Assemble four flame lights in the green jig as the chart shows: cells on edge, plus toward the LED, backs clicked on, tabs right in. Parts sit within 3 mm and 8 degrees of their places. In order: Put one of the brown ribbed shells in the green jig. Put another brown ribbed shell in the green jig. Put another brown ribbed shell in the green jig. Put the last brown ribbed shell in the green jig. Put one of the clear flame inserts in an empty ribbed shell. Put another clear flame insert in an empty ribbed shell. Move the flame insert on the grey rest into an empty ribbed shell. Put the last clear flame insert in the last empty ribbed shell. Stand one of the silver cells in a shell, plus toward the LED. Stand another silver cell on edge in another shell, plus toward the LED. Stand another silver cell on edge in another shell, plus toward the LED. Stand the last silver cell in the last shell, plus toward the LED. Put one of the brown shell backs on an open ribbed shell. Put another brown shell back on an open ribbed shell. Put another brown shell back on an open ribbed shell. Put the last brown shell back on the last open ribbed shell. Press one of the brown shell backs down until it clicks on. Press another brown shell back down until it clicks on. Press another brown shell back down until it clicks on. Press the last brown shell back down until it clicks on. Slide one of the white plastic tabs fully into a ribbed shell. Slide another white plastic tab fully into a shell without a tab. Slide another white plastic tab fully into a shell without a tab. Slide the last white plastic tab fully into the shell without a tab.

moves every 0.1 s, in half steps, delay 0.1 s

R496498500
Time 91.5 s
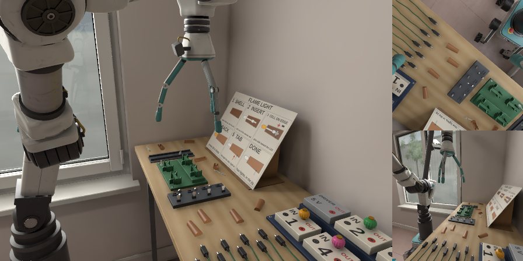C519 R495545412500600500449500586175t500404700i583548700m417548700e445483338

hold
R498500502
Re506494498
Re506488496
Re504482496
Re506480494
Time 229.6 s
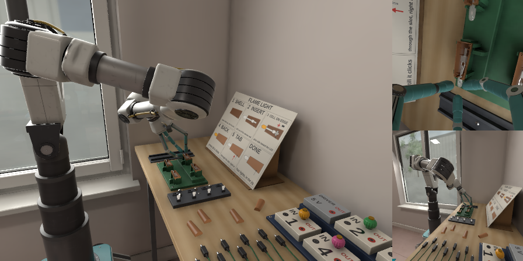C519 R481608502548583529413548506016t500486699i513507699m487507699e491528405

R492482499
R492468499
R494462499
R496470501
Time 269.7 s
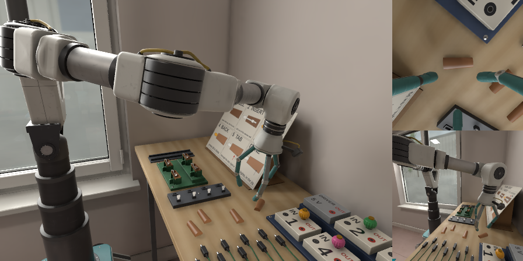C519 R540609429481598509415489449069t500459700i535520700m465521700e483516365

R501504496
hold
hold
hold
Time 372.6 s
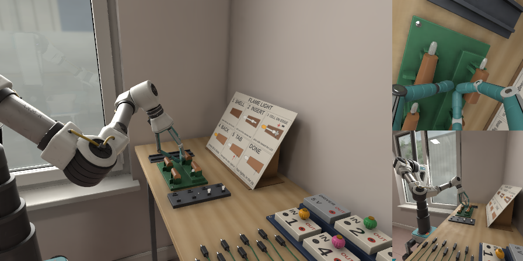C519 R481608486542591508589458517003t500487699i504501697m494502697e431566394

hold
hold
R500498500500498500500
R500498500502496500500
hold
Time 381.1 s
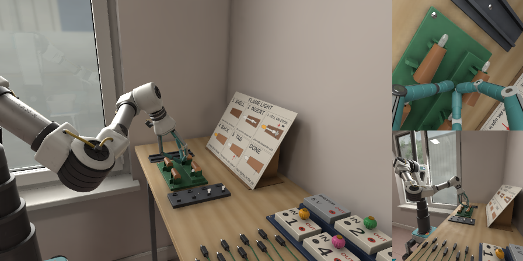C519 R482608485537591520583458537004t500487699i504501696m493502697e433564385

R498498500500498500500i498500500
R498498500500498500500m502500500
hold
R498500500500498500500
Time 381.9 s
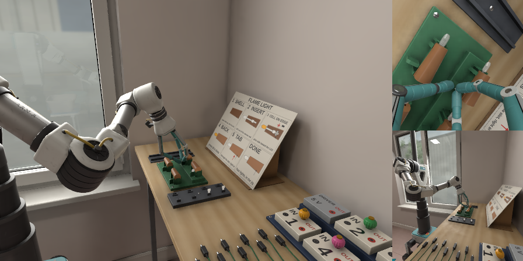C519 R482609485537591521582458539004t500487699i504501697m494502698e433564384

hold
hold
hold
R496498501498500498500
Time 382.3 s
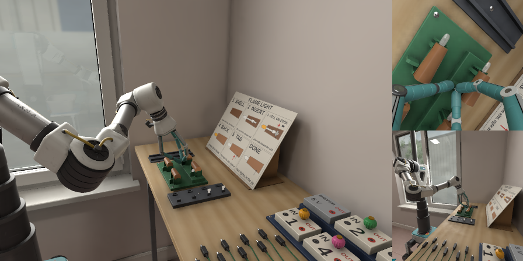C519 R482608485537591521582458540003t500487699i504501697m494501697e433563384

Rm502501500
R494498499496500499500m501501500
R492498499
R492498501498500498500m502499499
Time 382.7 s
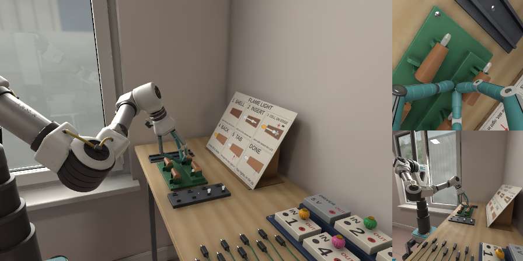C519 R481608485537591520581458540004t500487699i504501697m493502698e433563384

R494498501498502498500
R496498501498504498500
hold
R496498503500506500500
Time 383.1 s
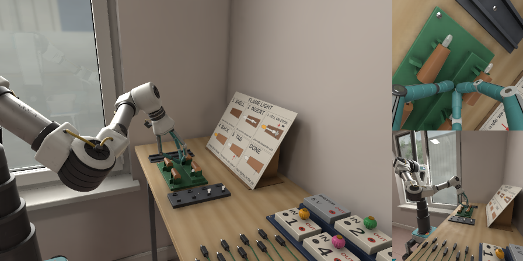C519 R481609485538591518581458540004t500487699i504501697m493502698e433564385

hold
R497498504500506500500
hold
R498498502500506500500
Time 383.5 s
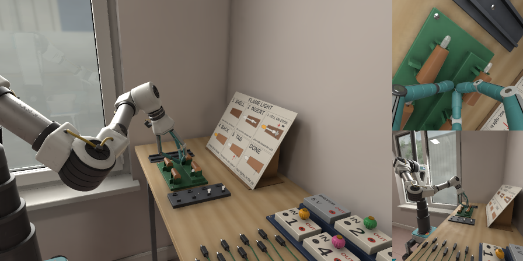C519 R481609485539591517583458537004t500487699i504501697m493502698e433564386

hold
R496498503500506500500
hold
R496498503500506500500
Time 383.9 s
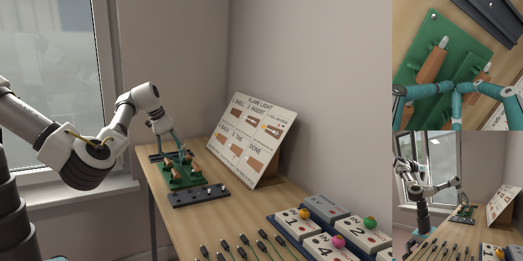C519 R481609485539591516584458535004t500487699i504501697m493502698e433564387

hold
R498498502500506500500
hold
R496498503500506498500
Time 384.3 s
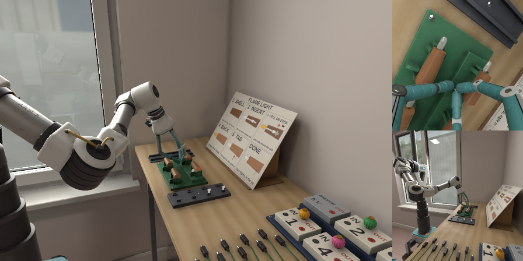C519 R481609485539591515585458532004t500487699i504501697m493502698e432565388

hold
R496498503500506500500
hold
R498498502500506500500
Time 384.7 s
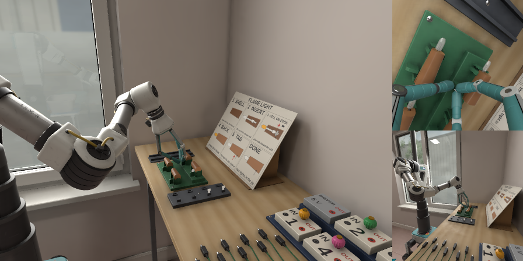C519 R481609485540591514586458529004t500487699i504501697m493502698e432565389

hold
R496498503500506500500
hold
R496496503500506500500
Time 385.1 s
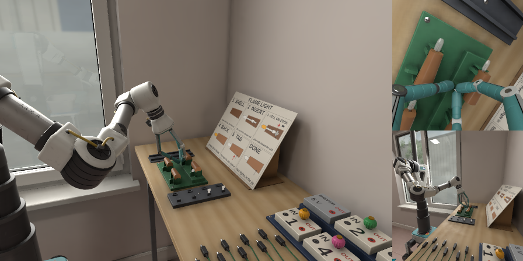C519 R481609485540591512587458527004t500487699i504501697m493502698e432565390

hold
R496498503500506498500
hold
hold
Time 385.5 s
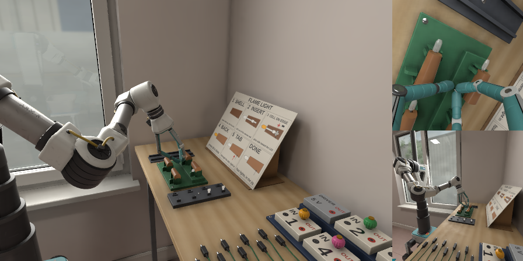C519 R480609485541591511587458524004t500487699i504501697m493502698e431566391

R498498502500502500500
hold
hold
R500496502
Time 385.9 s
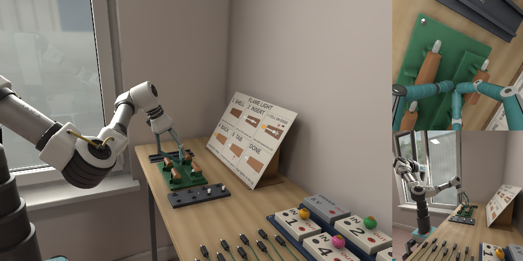C519 R480609485541591511588458523004t500487699i504501697m493502698e431566392

R503496504
R504498503
R504498503
R504498503
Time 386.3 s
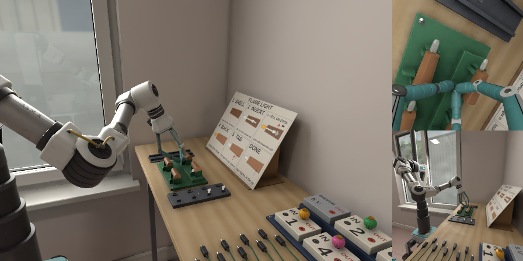C519 R481609486541591511588458523004t500487699i504501697m493502698e431566392

hold
hold
R498498500
hold
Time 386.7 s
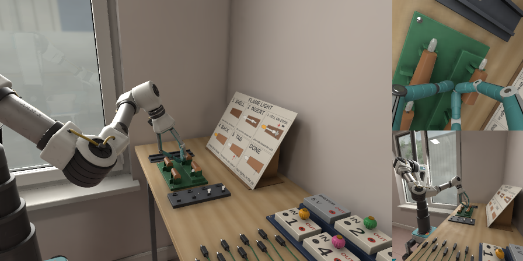C519 R482609486541591511588458523004t500487699i504500697m493501698e432566392

hold
hold
R498498500502498500500
hold
